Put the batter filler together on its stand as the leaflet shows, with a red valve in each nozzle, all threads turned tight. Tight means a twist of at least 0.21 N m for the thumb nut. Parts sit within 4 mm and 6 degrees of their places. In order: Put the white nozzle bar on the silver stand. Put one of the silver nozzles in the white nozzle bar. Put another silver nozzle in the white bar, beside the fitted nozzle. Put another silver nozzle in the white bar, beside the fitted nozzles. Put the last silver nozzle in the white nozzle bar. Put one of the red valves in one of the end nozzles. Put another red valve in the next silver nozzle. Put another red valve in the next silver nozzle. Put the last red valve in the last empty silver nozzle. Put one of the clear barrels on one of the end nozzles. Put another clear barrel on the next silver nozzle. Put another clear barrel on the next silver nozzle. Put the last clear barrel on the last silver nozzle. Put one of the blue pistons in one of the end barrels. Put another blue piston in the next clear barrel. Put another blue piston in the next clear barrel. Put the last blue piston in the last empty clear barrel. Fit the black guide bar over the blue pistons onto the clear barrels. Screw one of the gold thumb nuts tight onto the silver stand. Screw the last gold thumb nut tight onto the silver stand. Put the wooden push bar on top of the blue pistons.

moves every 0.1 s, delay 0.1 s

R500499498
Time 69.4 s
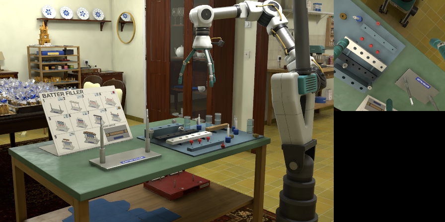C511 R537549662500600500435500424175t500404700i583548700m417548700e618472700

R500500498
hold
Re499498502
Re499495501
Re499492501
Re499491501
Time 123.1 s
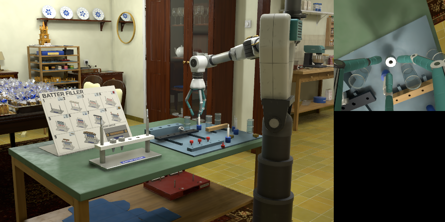C511 R542607772500600500597500474036t500475699i522512700m479512699e605512711

R503517498
R501512498
R500506497
hold
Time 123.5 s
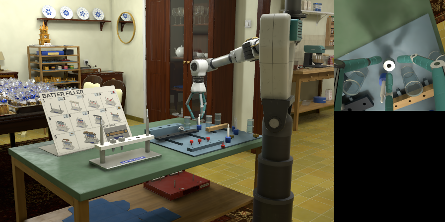C511 R543612772500600499597499474036t500475699i522512700m479512699e604514711

Rt500502500i497498500m503499500
Rt500505500i495497500m504498500
Rm504498500
R501498498t500505500i495497500m504498500
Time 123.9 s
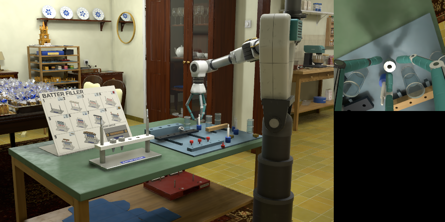C511 R543613772500600500597500474031t500478699i519511700m481511699e604514711

Rt500505500i495497500m504498500
Rt500505500i495497500m504498500
Rt500502499i496498498m503498498
Rt500505498i491495496m509495497
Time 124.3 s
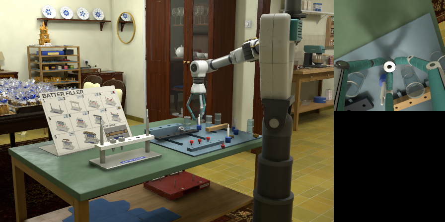C511 R543613772500600500597500474024t500482700i516509700m484510700e604514711

Rt500510496i486492494m514492495
Ri486492495m514492495
hold
R501495498
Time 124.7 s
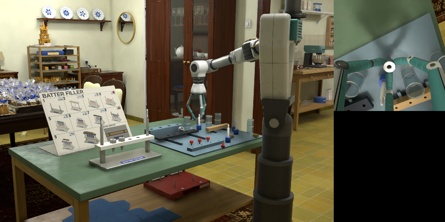C511 R543613772500600500597500474021t500483699i514509699m484509699e604515711

R501491498
R501483498m514493495
R500477498
R500480497
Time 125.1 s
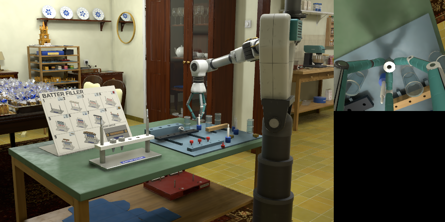C511 R543612772500600500597500474021t500483699i514509699m484509699e605514711

R501486498
hold
hold
hold
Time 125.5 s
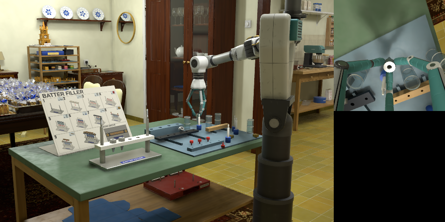C511 R543607772500600500597500474021t500483699i514509699m484509699e606512711

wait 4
R500497497
hold
hold
hold
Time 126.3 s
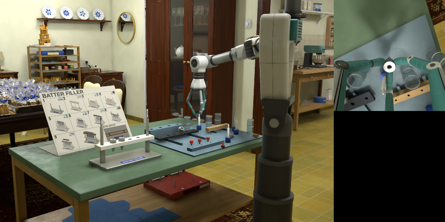C511 R543607772500600500597500474021t500483699i514509699m484509699e606512711

R500481496
R497465493
R492454486
R486455477
R478464465
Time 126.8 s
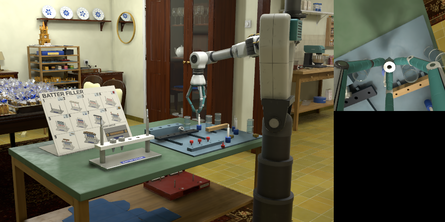C511 R542599771500600500597500474021t500483699i514509699m485509699e609508712

R470474455i487491495
R464483446e491494501
R460489441e487496500
R458493437
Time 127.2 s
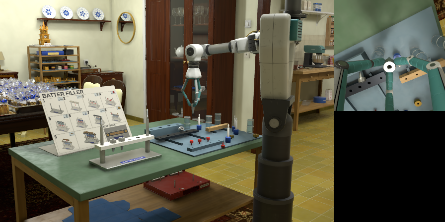C511 R534590759500600500597500474021t500483699i515508699m485509699e610505712

R457494436
R457495436
R457495436
R456495436499500500500
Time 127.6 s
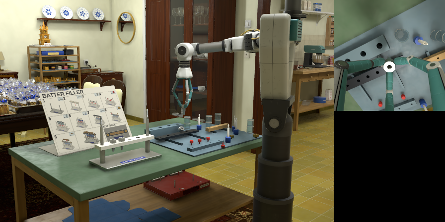C511 R520589740500600500597500474021t500483699i515508699m485509699e605504712

R456494436
R457494436
R457494436
R457495436e457502489
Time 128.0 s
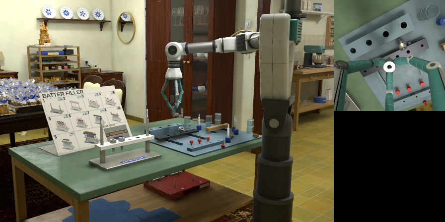C511 R506587720501600499597499474021t500483699i515508699m485509699e594505711

R457495436e455500487
R457495436
R457495436
R458495437
